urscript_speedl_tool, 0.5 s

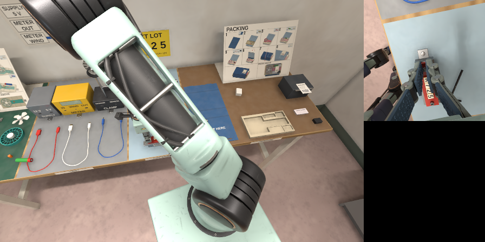R -153 700 380, -1 100 0, -24 0 97, 9. Base. Camera 754, 0 83 56, 100 0 0

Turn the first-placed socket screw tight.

speedl(in_tool([-0.006, 0.011, 0.000, 0.01, 0.01, 1.73]), a=5)
rq_move(254)
set_base([0.000, 0.000, 0.000])
